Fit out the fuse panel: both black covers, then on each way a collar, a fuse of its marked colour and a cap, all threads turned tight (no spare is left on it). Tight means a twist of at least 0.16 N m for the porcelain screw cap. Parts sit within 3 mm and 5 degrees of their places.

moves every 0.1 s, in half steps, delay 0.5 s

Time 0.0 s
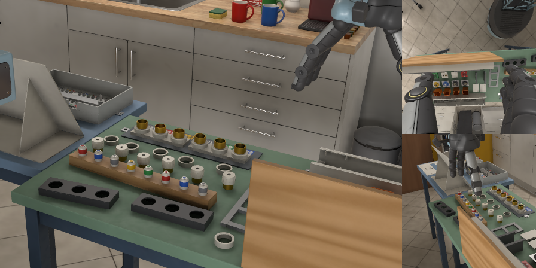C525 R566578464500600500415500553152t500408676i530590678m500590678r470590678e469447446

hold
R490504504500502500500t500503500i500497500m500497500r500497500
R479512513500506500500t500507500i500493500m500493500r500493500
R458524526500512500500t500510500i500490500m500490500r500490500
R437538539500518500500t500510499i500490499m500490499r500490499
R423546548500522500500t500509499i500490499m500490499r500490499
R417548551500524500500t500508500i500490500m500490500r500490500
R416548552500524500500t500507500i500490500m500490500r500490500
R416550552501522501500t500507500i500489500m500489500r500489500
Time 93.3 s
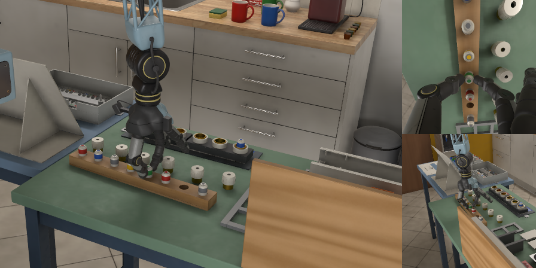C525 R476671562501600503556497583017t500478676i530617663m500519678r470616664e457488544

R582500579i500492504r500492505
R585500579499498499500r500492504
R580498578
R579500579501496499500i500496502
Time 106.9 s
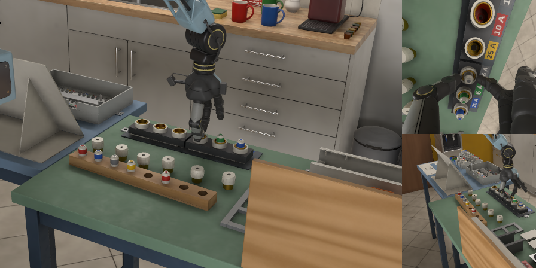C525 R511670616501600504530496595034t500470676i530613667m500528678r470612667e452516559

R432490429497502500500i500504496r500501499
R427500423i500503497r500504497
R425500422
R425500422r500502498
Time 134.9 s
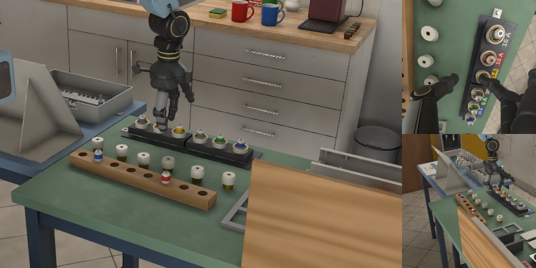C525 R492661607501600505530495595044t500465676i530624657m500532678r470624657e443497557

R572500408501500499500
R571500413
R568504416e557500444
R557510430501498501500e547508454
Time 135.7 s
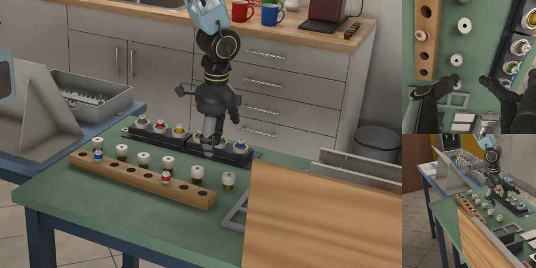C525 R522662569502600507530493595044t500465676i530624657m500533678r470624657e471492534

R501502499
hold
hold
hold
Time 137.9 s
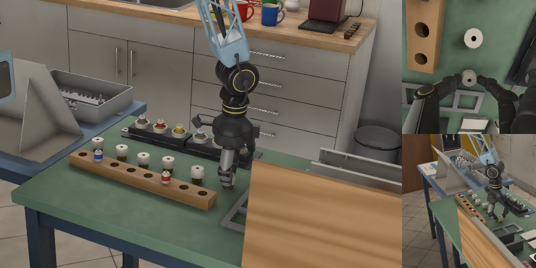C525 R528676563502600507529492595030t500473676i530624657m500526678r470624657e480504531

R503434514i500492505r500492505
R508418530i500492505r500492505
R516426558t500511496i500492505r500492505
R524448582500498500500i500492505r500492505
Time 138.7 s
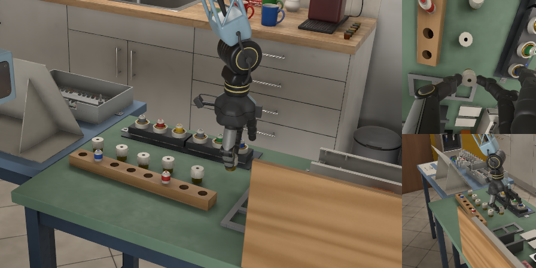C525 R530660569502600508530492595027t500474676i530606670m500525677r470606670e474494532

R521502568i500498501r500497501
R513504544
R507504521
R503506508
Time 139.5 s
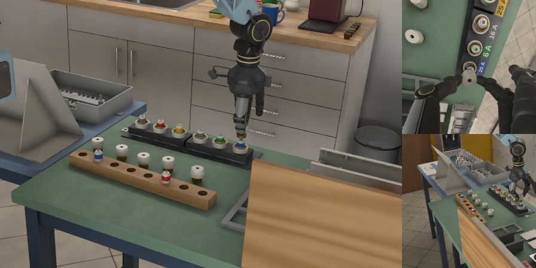C525 R539658601502600507527493596027t500474675i530595676m500525678r470594676e468510546

hold
R500500500
R499506501499500501500
R500510503
R500512503
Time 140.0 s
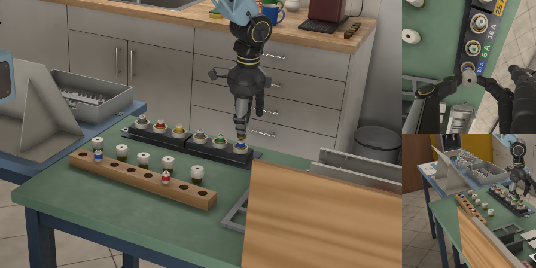C525 R539658601502600508527492596027t500474675i530595676m500525678r470594676e468511546

R500510500501500501500
R499510499
R500510500
R500510500
R500510500
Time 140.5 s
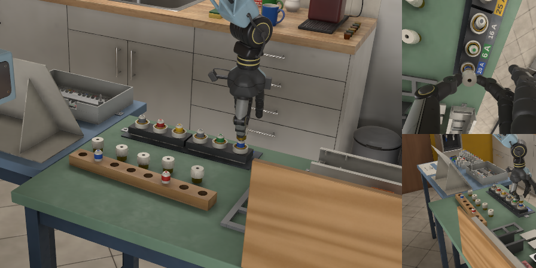C525 R539660602502600507527493596027t500474675i530595676m500525678r470594676e468513546

R500510500
R500510500
R500510500
R500510500
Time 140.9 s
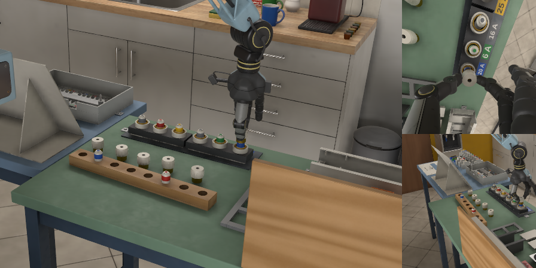C525 R539662602501600508527492596027t500474675i530595676m500525678r470594676e469514546

R500510500
R500510500
R500508500
R499510501
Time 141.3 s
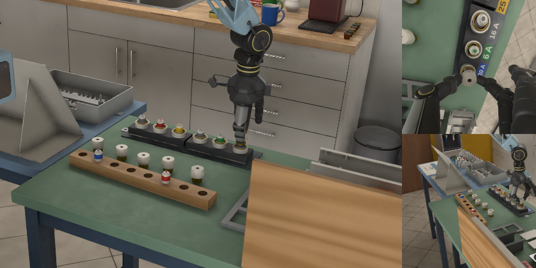C525 R539664602501600508527492596027t500474675i530595676m500525678r470594676e470516546

R500500500
hold
hold
hold
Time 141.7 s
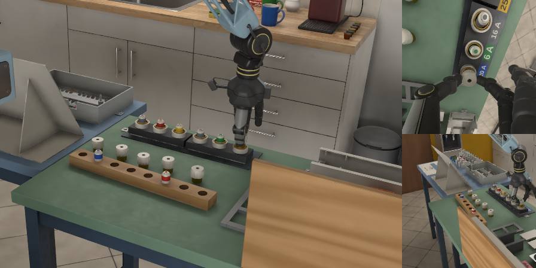C525 R539666602501600508527492596027t500474675i530595676m500525677r470594676e470518546

hold
hold
R499500501500534500500
R499502501500566500500
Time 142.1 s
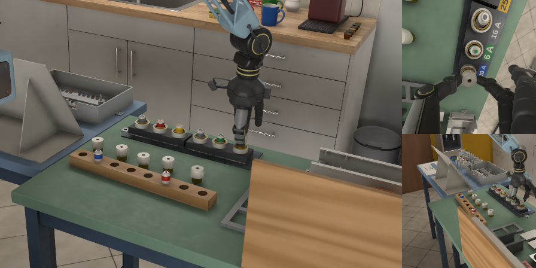C525 R539666602501600508527492596027t500474675i530595676m500525677r470594676e470517546

R499500501500582500500
R499500501500576500500
R499496501500550500500
R499492501
hold
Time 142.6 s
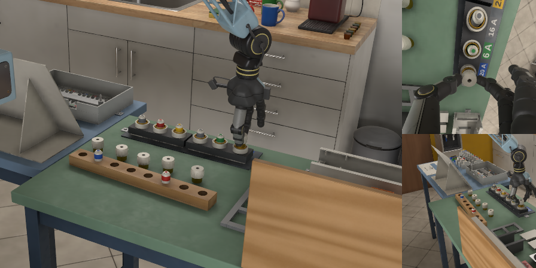C525 R539666602503600507548493587027t500474675i530595676m500524677r470594676e467518549

hold
R501494501500524500500
R501496501500552500500
R499496501500572500500
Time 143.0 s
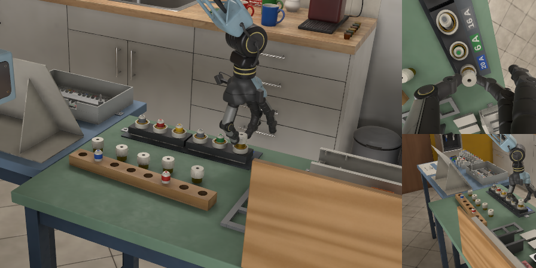C525 R538666602505600505577493564027t500474675i530595676m500524677r470594676e462518552

R499496501501582499500
R500496503501586499500e457522533
R500496503500588500500
R500496506500588500500
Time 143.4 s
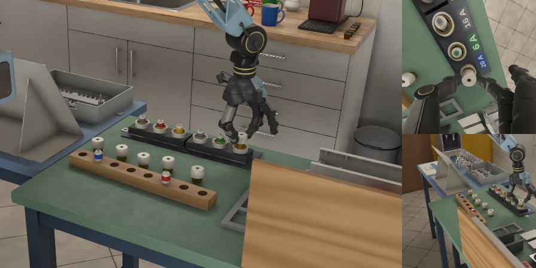C525 R538666602506600504590493544027t500473675i530595676m500524677r470594676e460519554

R501496504500586500500e465534525
R501496504501584499500
R503496506501584499500
R504496504500584500500e480534512
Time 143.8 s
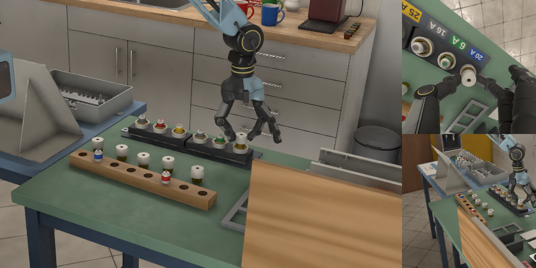C525 R538666601507600500599493491027t500473675i530595676m500524677r470594676e453524560

R504494504500584500500
R504496504500586500500
R504496504501588499500
R506496503501588499500
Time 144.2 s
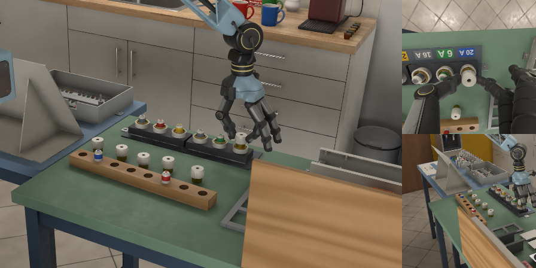C525 R538666602506600496575493435027t500473675i530595676m500524677r470594676e447530564

R506494503500586500500
R506496503500582500500t500506498m500491497e504524499
R506496500500574500500t500501500m500499500
R504496501500556500500t500499500m500499500
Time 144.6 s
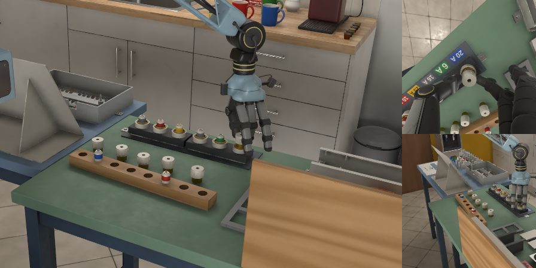C525 R538666602503600493523493403027t500474675i530595676m500524678r470594676e445537566

R504496499500528500500t500498500m500499500
Rt500498500m500499499
Rt500498500m500499499
Rt500496500m500502499
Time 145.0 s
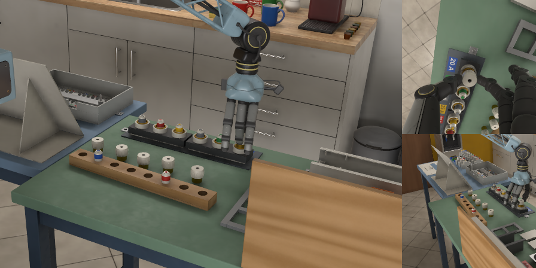C525 R538666602499600492465493407029t500474675i530595676m500526678r470594676e446542566

R500500500
Rm500502499
R497498500501488501500t500498500i500508496m500501500r500509496
R496496499501460501500i500517491r500519490
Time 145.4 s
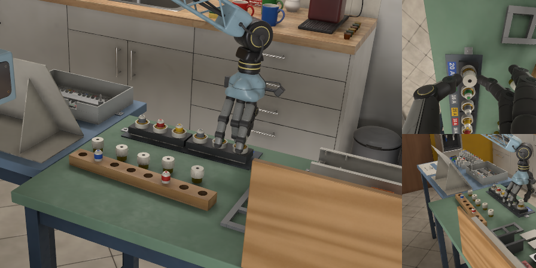C525 R539666602498600493454493412032t500472676i530595676m500528678r470594676e447542565

R496494499499434501500i500523486r500520489
R496492499499418501500t500499500i500516489r500516489e518452487
R497492500499412501500i500512491r500512491e539434474
R501490499500410500500i500508493r500509492e528438477
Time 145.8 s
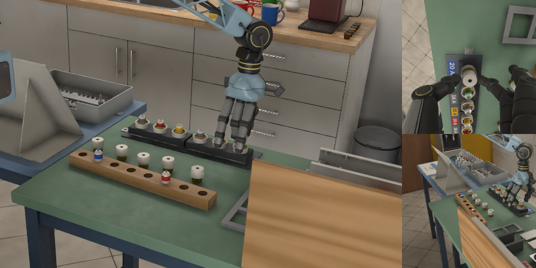C525 R539666602498600493457493410038t500469676i530596676m500530677r470596676e447542565

R499494499500410500500i500506495
R496498501500410500500r500502498
R499500499499410499500i500504496r500503497
R501500496499410499500r500503497
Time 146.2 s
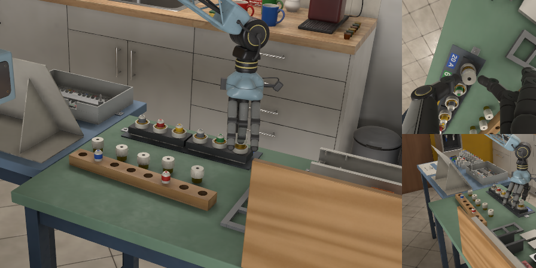C525 R538664602501600492510492401039t500468676i530618662m500530678r470618663e450533563

R497500497500410500500r500503497
R499498499500410500500i500504496r500503497
R500498497500410500500r500506494
R501498496500410500500
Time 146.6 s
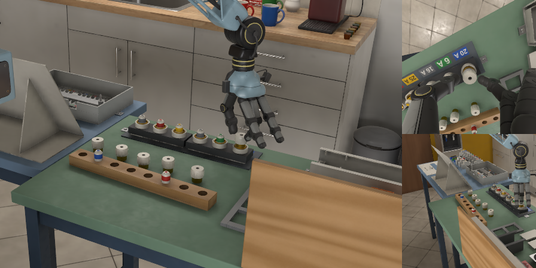C525 R538664602506600494569492429039t500467676i530622659m500530678r470620661e453525560

R500500497500410500500
R500500497500410500500
R501500499500408500500
R503500497500408500500
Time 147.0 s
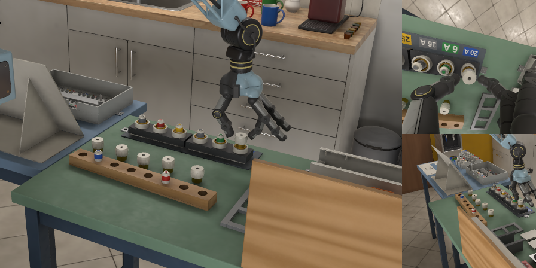C525 R538664602508600499599492487039t500467676i530622660m500530678r470618663e458518556

R503500497500406500500
R500500497500406500500
R501498499499406501500
R501498499499404501500
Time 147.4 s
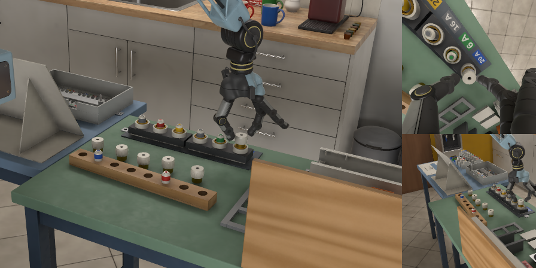C525 R538664602507600505581492558039t500467676i530622660m500530678r470619662e466514548

R503500500500404500500
R503502500501404501500
R500500500500402500500
R503500500500402500500
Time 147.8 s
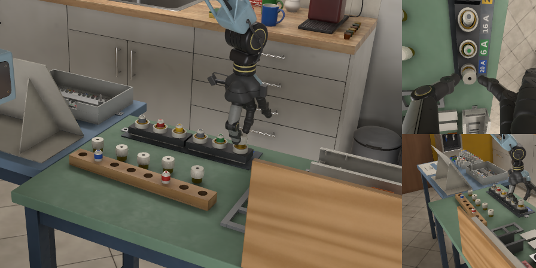C525 R538663601503600507533492594039t500467676i530622660m500530678r470619662e476513539

R501500501500402500500
R503502500500404500500
R499502501500404500500e515526487
R500502503500406500500
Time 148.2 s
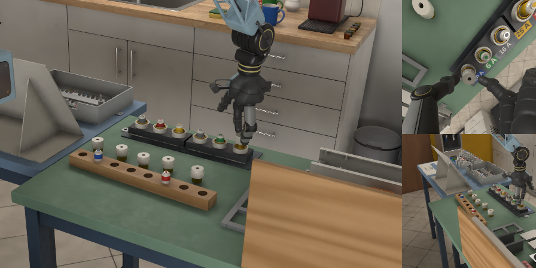C525 R538663602497600507455492589039t500467676i530622660m500530678r470619662e484517531

R499502504500406500500
R500506500499406501500r500503497
R501504501500410500500t500502500i500503497m500498500r500506495
R499506501500418500500t500506500m500495500
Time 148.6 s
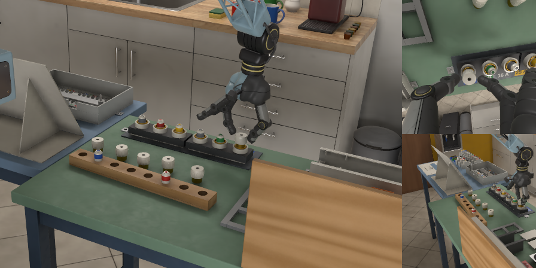C525 R539664601494600504412493546039t500467676i530622660m500530678r470619662e489522526

R499504501500434500500t500505500m500492500
R499502501500464500500t500505500m500496500
Rt500499500m500500501
Rt500503499i500503497m500495498r500499500
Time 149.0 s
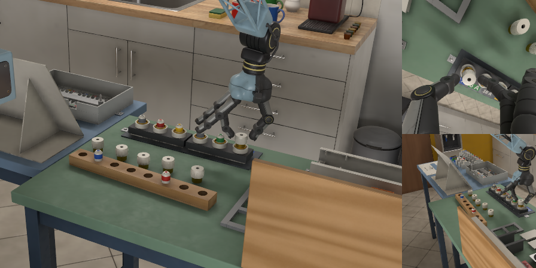C525 R539664602492600499402492480039t500468676i530622660m500530678r470619662e491529525

Rt500507498i500499500m500488496r500496504
R499500499500508500500t500512496i500495504m500482493r500493506
R499500499500532500500i500494505m500483495r500492506
R499500499500560500500i500495504m500484495r500492506
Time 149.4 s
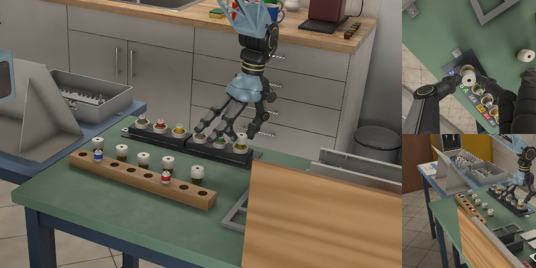C525 R539665602493600496413492451031t500472676i530621660m500526678r470625657e492531524

R499500499500580500500t500511497i500496503r500492506
R497500497500590500500r500492505
R496500499500594500500i500497502r500492505
R496500499500594500500r500492505
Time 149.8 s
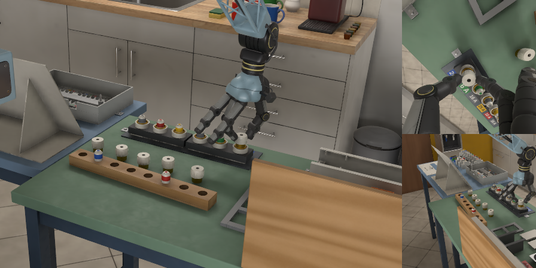C525 R539665602493600498406492466027t500473675i530613667m500524677r470616664e491530524

R497500500500594500500i500498501r500492505
R497500500500594500500t500512496r500492505
R494500500500596500500i500498501r500494503
R494500500500596500500i500496502r500497501
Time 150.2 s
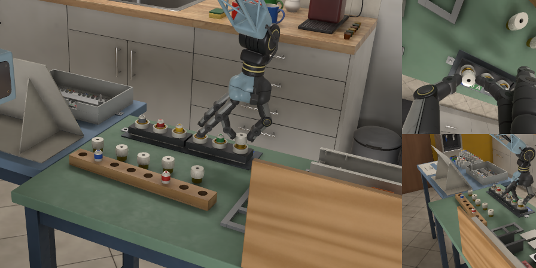C525 R538665602493600502403492522027t500472676i530610669m500523677r470608670e490525526

R496500501500598500500
R496500501500598500500i500496502r500498501
R494500503500598500500i500495502r500497501
R496500504500598500500
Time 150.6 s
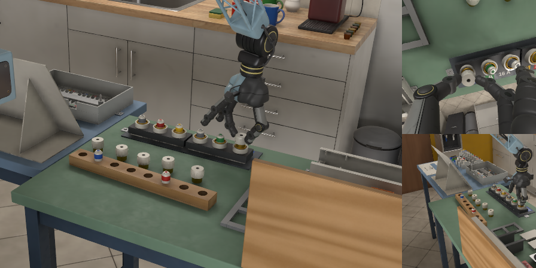C525 R538665602496600506439492579027t500472676i530607671m500523677r470599675e486520529

R496500504500596500500i500495502
R496500504500594500500i500495502
R497500506500594500500
R497500506500594500500
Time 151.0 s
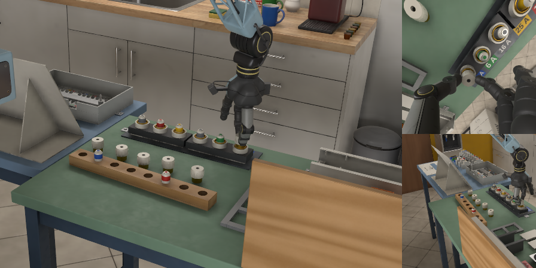C525 R538665602501600508506492600027t500473675i530602673m500523677r470596676e479516536

R499500504500594500500
R499500504500594500500
R499500504500594500500
R500500506500592500500
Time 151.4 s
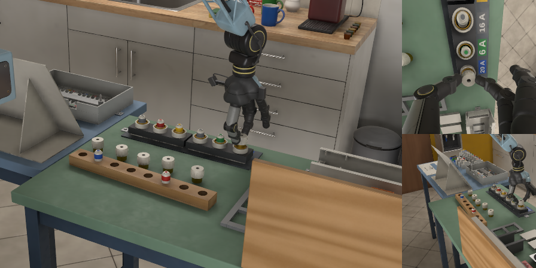C525 R538665602506600506569492572027t500473675i530596676m500523677r470595676e470515545

R501500504500590500500
R500500503500590500500e464534532
R500500503500590500500
R500500503500590500500e471538524
